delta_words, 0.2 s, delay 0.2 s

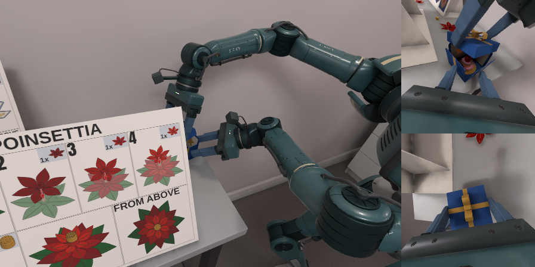R -31 449 521, -21 90 -37, -57 20 79, 85. L 38 493 511, -87 47 14, 16 1 99, 51. Base. Camera 539, 6 65 75, 100 -10 0

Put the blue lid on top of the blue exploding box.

R right 9 down 1 near 1 tipaway 1 tipleft 3 close 2 L left 3 tipaway 0 close 6 B500500500
